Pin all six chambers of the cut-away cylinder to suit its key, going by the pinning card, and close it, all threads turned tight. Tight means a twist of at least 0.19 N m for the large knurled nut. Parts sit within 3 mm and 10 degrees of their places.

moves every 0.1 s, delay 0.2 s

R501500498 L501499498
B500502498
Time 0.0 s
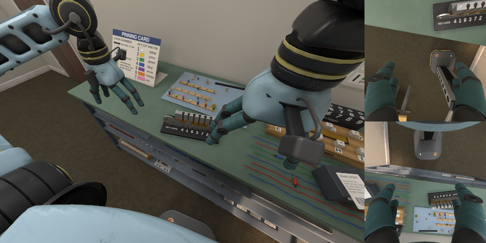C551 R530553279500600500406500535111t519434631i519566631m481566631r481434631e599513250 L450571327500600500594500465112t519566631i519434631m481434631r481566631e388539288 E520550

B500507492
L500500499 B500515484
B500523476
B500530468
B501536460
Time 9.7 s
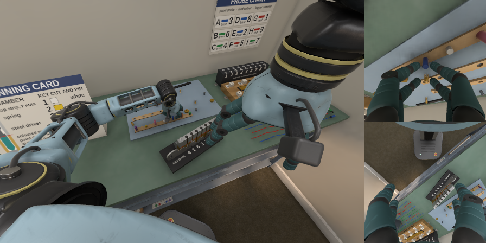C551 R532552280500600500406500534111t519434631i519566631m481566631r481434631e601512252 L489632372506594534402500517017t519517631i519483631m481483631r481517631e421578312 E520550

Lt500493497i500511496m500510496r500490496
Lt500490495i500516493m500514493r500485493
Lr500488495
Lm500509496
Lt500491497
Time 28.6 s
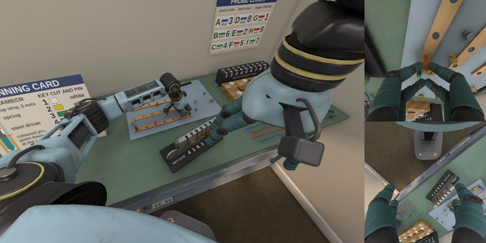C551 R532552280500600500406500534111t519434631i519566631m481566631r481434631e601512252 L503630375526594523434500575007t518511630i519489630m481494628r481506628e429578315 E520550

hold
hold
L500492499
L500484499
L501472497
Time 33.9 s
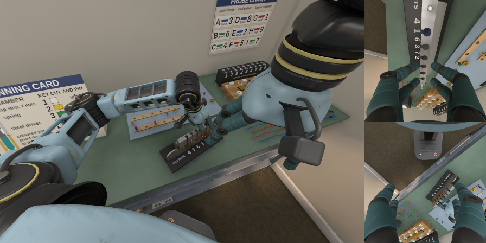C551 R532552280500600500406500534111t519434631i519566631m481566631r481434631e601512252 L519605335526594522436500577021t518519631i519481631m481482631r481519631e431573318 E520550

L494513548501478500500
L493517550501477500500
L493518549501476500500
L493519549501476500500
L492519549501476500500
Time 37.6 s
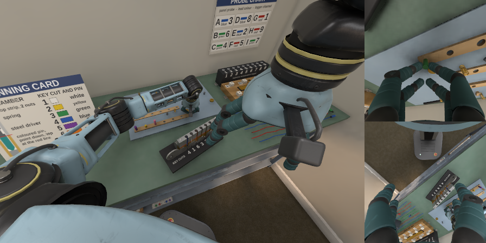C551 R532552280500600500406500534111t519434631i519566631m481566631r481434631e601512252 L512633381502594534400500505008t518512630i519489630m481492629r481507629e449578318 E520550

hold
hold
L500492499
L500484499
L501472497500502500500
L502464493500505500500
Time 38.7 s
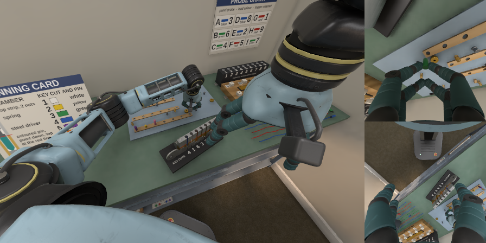C551 R532552280500600500406500534111t519434631i519566631m481566631r481434631e601512251 L514618375506594534401500516007t518512630i519489630m481494628r481505628e445575319 E520550

L515469439499522501500
L515470440499522501500
L514473442499521500500
L513481448499519500500
L511491455499516500500
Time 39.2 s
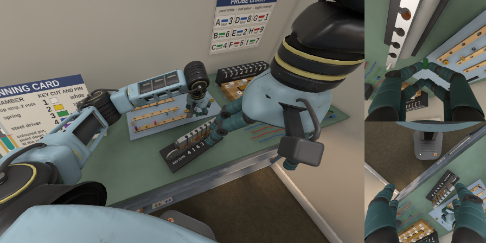C551 R532552280500600500406500534111t519434631i519566631m481566631r481434631e601512252 L520605352515594531410500544007t518512630i519489630m481494628r481505628e439572320 E520550

L507502468499512501500
L504510481499508500500
L502510491
hold
hold
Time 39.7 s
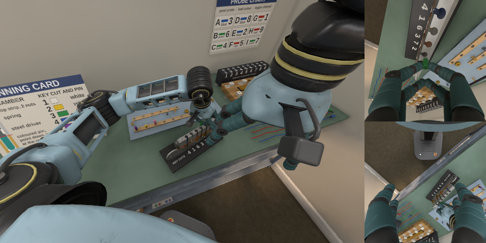C551 R532552280500600500406500534111t519434631i519566631m481566631r481434631e601512252 L524604338521594527420500560007t518512630i519489630m481494628r481505628e439572320 E520550

hold
hold
L499501499
L499503498
L499505498
L499506498
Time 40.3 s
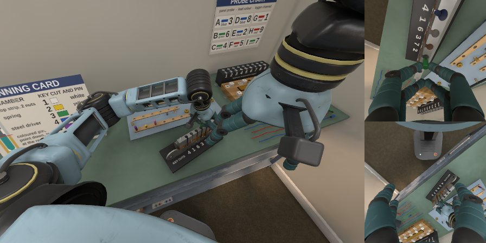C551 R532552280500600500406500534111t519434631i519566631m481566631r481434631e601512252 L524605338521594527421501561007t518512630i519489630m481494628r481505628e439573319 E520550

L499508499
L500510499
L500508499
hold
hold
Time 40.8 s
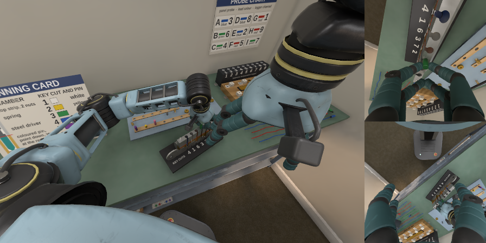C551 R532552280500600500406500534111t519434631i519566631m481566631r481434631e601512252 L524608338521594527421501561007t518512630i519489630m481494628r481505628e438574319 E520550

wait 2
Lt500495498i500507497m500505498r500495498
Lt500501500i500501500m500501500r500501500
Lt500502500i500498500m500498500r500502500
Lt500504500i500496500m500496500r500504500
Lt500504500i500495500m500495500r500504500
Lt500503500m500495500r500505500
Li500497500m500494501r500507501
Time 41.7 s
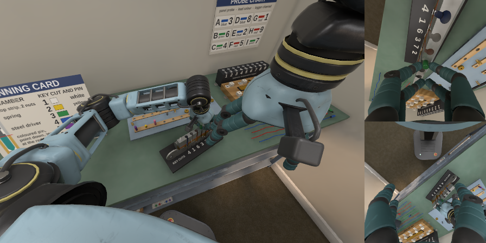C551 R532552280500600500406500534111t519434631i519566631m481566631r481434631e601512252 L524609338521594527421501561012t518515630i519487631m481492629r481508629e438575319 E520550

Lt500501501i500498500m500494502r500507502
Lt500501501i500498500m500495502r500506502
hold
L500496499t500501500m500497501
L500489499501500501500
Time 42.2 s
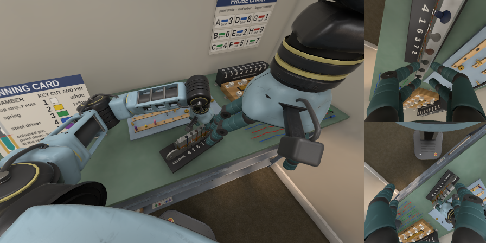C551 R532552280500600500406500534111t519434631i519566631m481566631r481434631e601512252 L524609338521594527421501561020t518518631i519482631m481484630r481516630e438575319 E520550

L495482501501501501500r500501500
L487477504500502501500
L474479510500503500500
L459488517500504500500
L448499522500505500500
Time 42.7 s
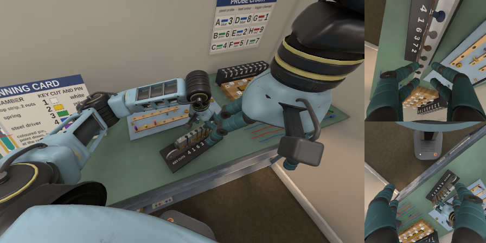C551 R532552280500600500406500534111t519434631i519566631m481566631r481434631e601512252 L523605338521594527421500561021t518519631i519481631m481481631r481518631e438573319 E520550

L441508524500506500500
L439512526500506500500
L438514526500506500500
L438515526500505501500
L438515526500505501500
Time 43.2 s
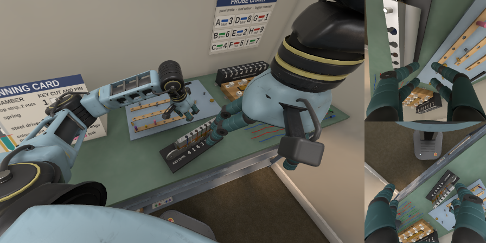C551 R532552280500600500406500534111t519434631i519566631m481566631r481434631e601512252 L504604346523594525426500567022t518519631i519481631m481481631r481519631e419571314 E520550

L439516525501505501500
L441518524501506500500
L448522521501505500500
L459526516500504500500
L472527511500503501500
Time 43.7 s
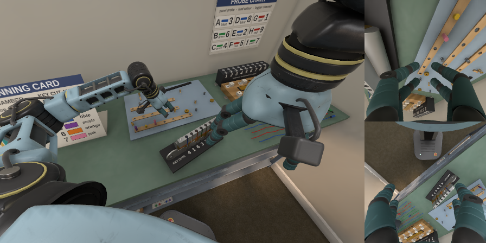C551 R532552280500600500406500534111t519434631i519566631m481566631r481434631e601512252 L482610356524594524430500572022t518519631i519481631m481481631r481519631e402567303 E520550

L485525505
L494519502
hold
hold
hold
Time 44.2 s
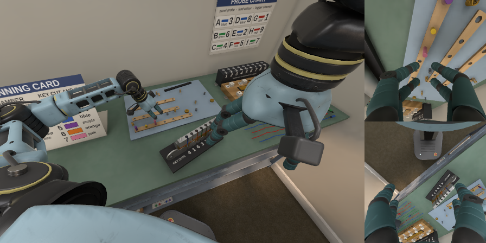C551 R532552280500600500406500534111t519434631i519566631m481566631r481434631e601512252 L469620362526594522434500575022t518519631i519481631m481481631r481519631e397566298 E520550

hold
L501508498
L502516497501501499500
L502521497e501504500
L502519498e502504501
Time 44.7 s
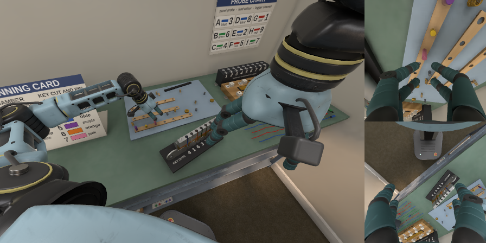C551 R532552280500600500406500534111t519434631i519566631m481566631r481434631e601512252 L468623362525594522434500575022t518519631i519481631m481481631r481519631e397567298 E520550

L501513498e502501502
hold
hold
hold
hold
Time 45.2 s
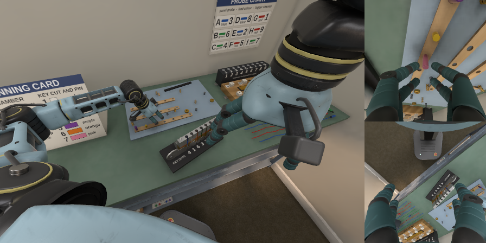C551 R532552280500600500406500534111t519434631i519566631m481566631r481434631e601512252 L469629361526594523435500576022t518519631i519481631m481481631r481519631e398568298 E520550

Lt500495500i500504500m500505500r500495500
hold
Lt500495500i500504500m500505500r500495500
Lt500496500i500504500m500505500r500495500
Lt500497500i500504500
Lt500497499i500504499m500505498r500495498
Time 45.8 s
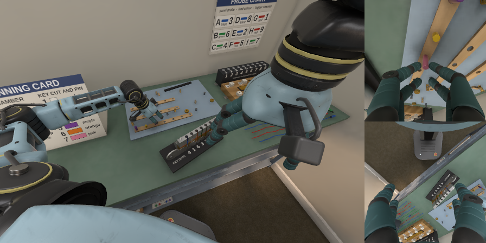C551 R532552280500600500406500534111t519434631i519566631m481566631r481434631e601512252 L469629361526594523435500576013t518514631i519485631m481485631r481514631e398568298 E520550

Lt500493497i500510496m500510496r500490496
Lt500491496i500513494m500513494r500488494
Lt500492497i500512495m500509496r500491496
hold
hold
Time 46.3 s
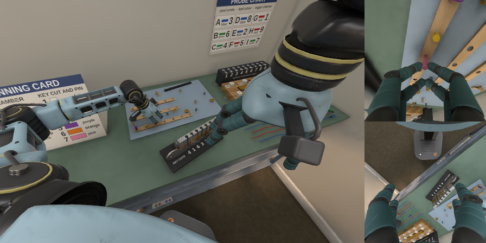C551 R532552280500600500406500534111t519434631i519566631m481566631r481434631e601512252 L469629361526594523435500576007t518511630i519488630m481494629r481506628e398568298 E520550

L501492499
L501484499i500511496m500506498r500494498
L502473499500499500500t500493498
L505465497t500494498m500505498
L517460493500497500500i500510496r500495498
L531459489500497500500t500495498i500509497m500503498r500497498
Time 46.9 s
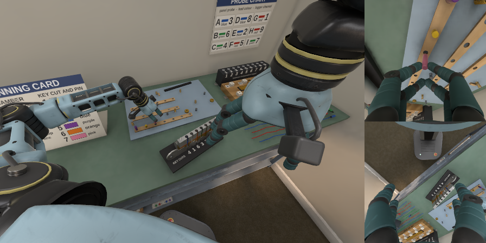C551 R532552280500600500406500534111t519434631i519566631m481566631r481434631e601512252 L469624361526594523434500575007t518511631i519488630m481494629r481506629e397567298 E520550

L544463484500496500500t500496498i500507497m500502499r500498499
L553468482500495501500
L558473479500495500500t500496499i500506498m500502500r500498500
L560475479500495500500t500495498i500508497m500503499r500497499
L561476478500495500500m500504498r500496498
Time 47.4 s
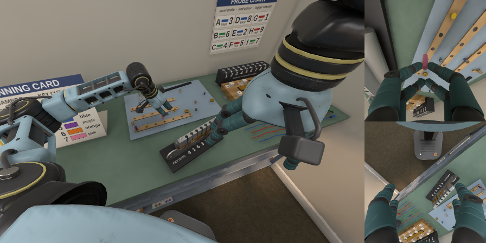C551 R532552280500600500406500534111t519434631i519566631m481566631r481434631e601512252 L483610357525594524431500572007t518511631i519488630m481493629r481507629e403567304 E520550

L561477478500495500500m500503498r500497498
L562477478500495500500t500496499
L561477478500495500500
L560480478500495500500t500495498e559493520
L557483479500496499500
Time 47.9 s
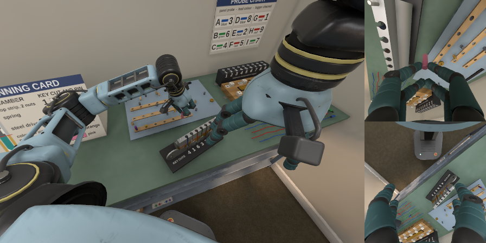C551 R532552280500600500406500534111t519434631i519566631m481566631r481434631e601512252 L507601349523594526426500567007t518511631i519488631m481493629r481507629e421570315 E520550

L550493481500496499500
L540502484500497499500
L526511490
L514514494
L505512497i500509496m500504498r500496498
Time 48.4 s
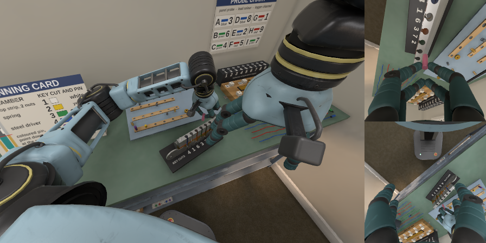C551 R532552280500600500406500534111t519434631i519566631m481566631r481434631e600512252 L527597342521594526422500562007t518511631i519488631m481493629r481507629e442568321 E520550

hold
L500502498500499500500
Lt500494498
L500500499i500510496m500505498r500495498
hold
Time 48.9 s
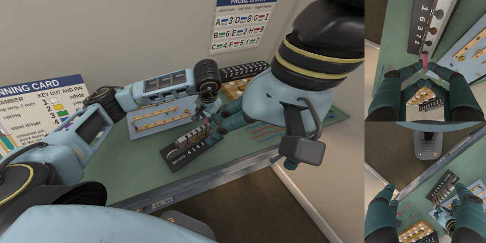C551 R532552280500600500406500534111t519434631i519566631m481566631r481434631e601512252 L529601341521594527421500562007t518511631i519488630m481494629r481506629e445570321 E520550

hold
L499501499
L498503500
L499505500
L499506500i500509497m500504499r500496499
L499508499
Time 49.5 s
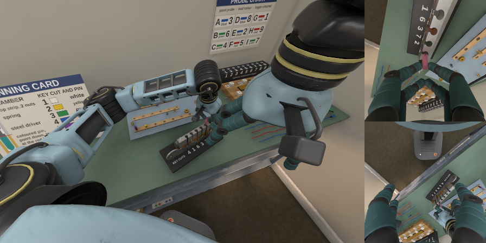C551 R532552280500600500406500534111t519434631i519566631m481566631r481434631e601512252 L529601342521594527421500561007t518511631i519488630m481494629r481506629e445570321 E520550

L499510499
L500511499
L500512499t500496498i500508497m500503499r500498499
L500512499i500507497m500502499
L499512499t500497499i500506498m500501499r500499499
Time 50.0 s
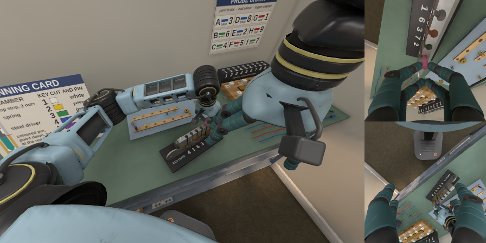C551 R532552280500600500406500534111t519434631i519566631m481566631r481434631e601512252 L529605342521594527421500561007t518511631i519488631m481493629r481506629e444571320 E520550

Lt500496499
L499505499t500495498i500508497m500503498r500497498
hold
Lm500504499r500496499
Lt500494498i500510496m500505498r500495498
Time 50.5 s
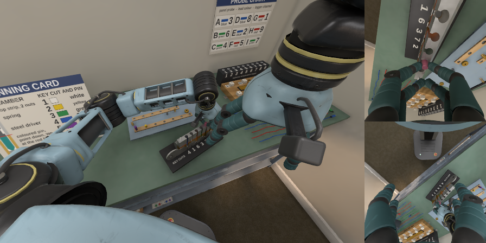C551 R532552280500600500406500534111t519434631i519566631m481566631r481434631e601512252 L529609342521594527421500561008t518511631i519488631m481493629r481507629e443573320 E520550

L500499499i500511496m500506498
Lt500495498i500508497m500504498r500496498
Lt500498499i500503499m500501499r500499499
Lt500501500i500499500m500498500r500501500
Lt500503500i500496500m500496500r500503500
Lt500505500i500495500m500495500r500505500
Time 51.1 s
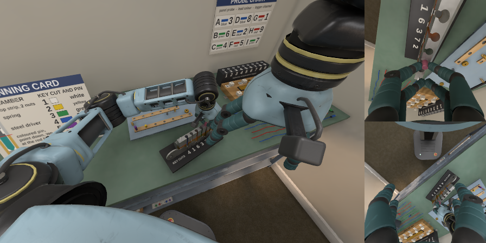C551 R532552280500600500406500534111t519434631i519566631m481566631r481434631e601512252 L529609342521594527421500561008t518511631i519488631m481493629r481507629e443573320 E520550

Lt500506500i500494500m500492501r500509501
Li500497500m500492502r500508502
Li500498500r500507502
Lm500496501
hold
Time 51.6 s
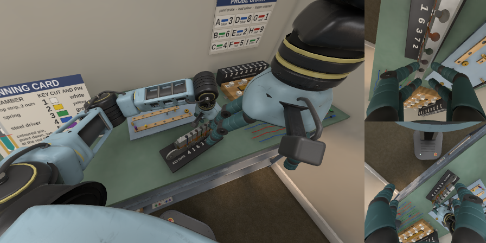C551 R532552280500600500406500534111t519434631i519566631m481566631r481434631e601512252 L529609342521594527421500561021t518518631i519481631m481484630r481515630e443573320 E520550

L500498499
L500492499m500499500r500501500
L498485499500501500500
L490479501500505500500
L478478503501510500500
L462485506501516500500
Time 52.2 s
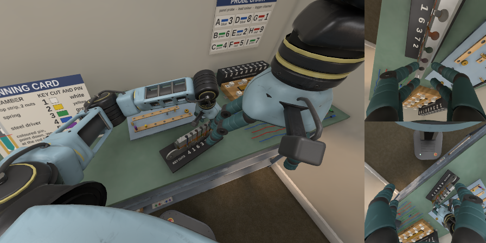C551 R532552280500600500406500534111t519434631i519566631m481566631r481434631e601512252 L529607342521594527421500561022t518519631i519481631m481481631r481519631e444573320 E520550

L448495509500520500500
L439505511500522500500
L434512512500523500500
L433515512500524501500
L433515512500524501500
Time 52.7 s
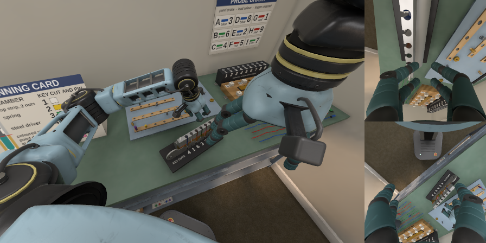C551 R532552280500600500406500534111t519434631i519566631m481566631r481434631e601512252 L515602344526594522435500576022t518519631i519481631m481481631r481519631e428570318 E520550

L433516512500524501500
L433516512500524500500
L433516512500524500500
L433517511500524500500
L436518511500523501500
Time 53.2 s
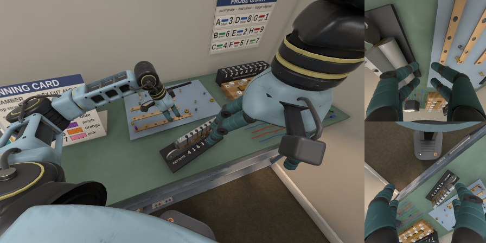C551 R532552280500600500406500534111t519434631i519566631m481566631r481434631e601512252 L489609349532594513464500593022t518519631i519481631m481481631r481519631e405567306 E520550

L440521510501522501500
L451525508501520501500
L463527505501517500500
L477526502500512500500
L488523500500507501500
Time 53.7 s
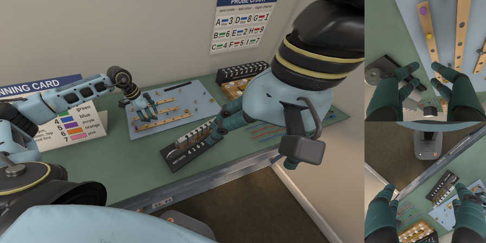C551 R532552280500600500406500534111t519434631i519566631m481566631r481434631e601512252 L464617354534594502494500600022t518519631i519481631m481481631r481519631e394563295 E520550

L495515499500504501500
hold
hold
hold
hold
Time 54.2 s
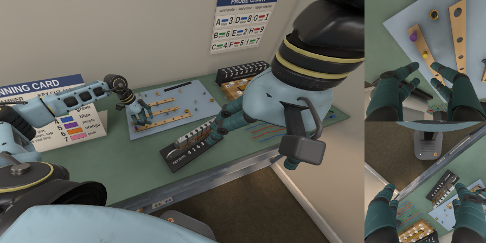C551 R532552280500600500406500534111t519434631i519566631m481566631r481434631e601512252 L458625354534594498505500600022t518519631i519481631m481481631r481519631e394564294 E520550

L501505499
L502511498
L502517498
L502520498
L501518498
L500514499
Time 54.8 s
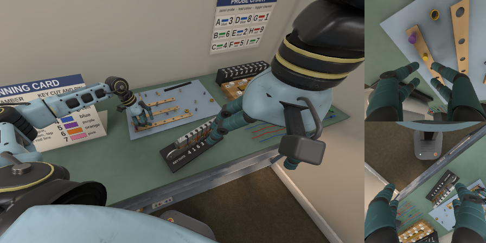C551 R532552280500600500406500534111t519434631i519566631m481566631r481434631e601512252 L458627354534594498506500600022t518519631i519481631m481481631r481519631e394565295 E520550

L500508499
hold
hold
hold
hold
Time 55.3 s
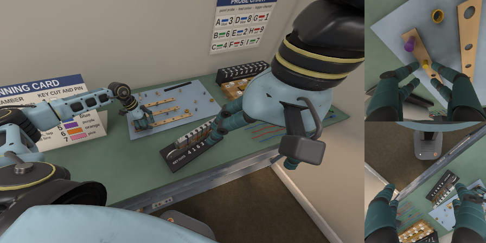C551 R532552280500600500406500534111t519434631i519566631m481566631r481434631e601512252 L458634354534594498506500600022t518519631i519481631m481481631r481519631e395566295 E520550

Lt500496500i500505500m500504500r500495500
hold
Lt500496500m500504500r500495500
Lt500496500i500505500m500504500r500495500
Lt500496500m500504500
Lt500497499i500505498m500504498r500495498
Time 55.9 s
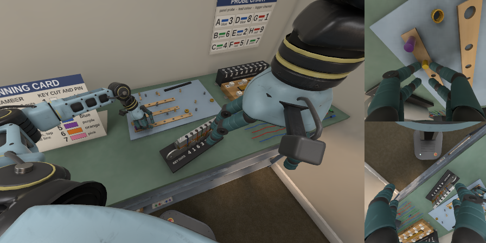C551 R532552280500600500406500534111t519434631i519566631m481566631r481434631e601512252 L458634354534594498506500600013t518515631i519485631m481485631r481514631e395566295 E520550

Lt500494497i500510496m500510496r500490496
Lt500491496i500515493m500513494r500487494
Lt500495498i500511495m500507497r500493497
Lt500499500i500507497m500500501r500501500
Lr500501500
